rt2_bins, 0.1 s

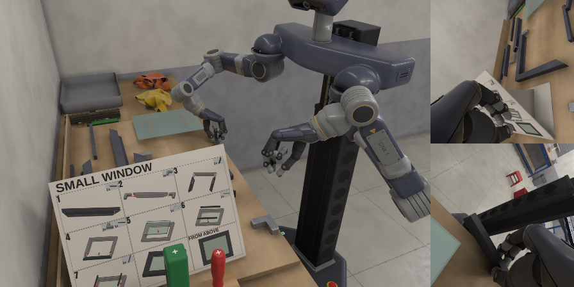R 287 -240 35, 5 33 -94, -99 16 0, 7, tips 17 38 123, 24 62 125, 5 58 124, -10 40 63, -21 39 57. L 399 298 260, 42 7 -90, -46 87 -15, 5, tips 15 -37 125, 24 -57 125, 6 -57 125, -10 -41 66, -21 -39 59. Base. Camera 844 847 749, -39 -76 -51, -89 46 -1

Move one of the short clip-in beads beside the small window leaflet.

0 128 128 128 128 128 128 255 127 128 128 128 128 128 128 128 128 128 128 127 128 128 128 128 128 128 128 128 128 241 128 128 128 128 128 128 128 128 128 128 128 128 128 128 128 128 128 128
